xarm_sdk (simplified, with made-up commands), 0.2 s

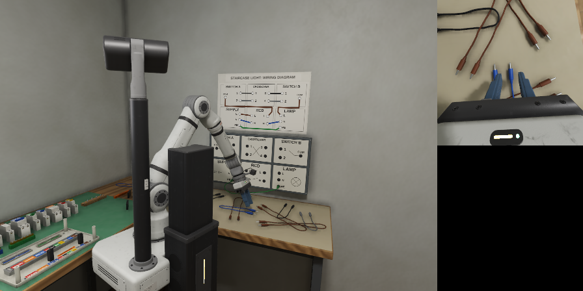R -91 -475 59, -41 -7 -91, -18 98 1, 32. Base. Camera -730 605 556, 61 -78 -16, -79 -62 2
arm.set_servo_cartesian([-91.2, -475.2, 58.8, 179.4, -24.7, -169.2])
arm.set_gripper_position(250)
base.move(0.0, 0.0, 0.0)

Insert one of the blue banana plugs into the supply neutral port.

arm.set_servo_cartesian([-93.4, -475.2, 47.5, 180.0, -25.4, -170.0])
base.move(-0.2, 0.0, 0.0)
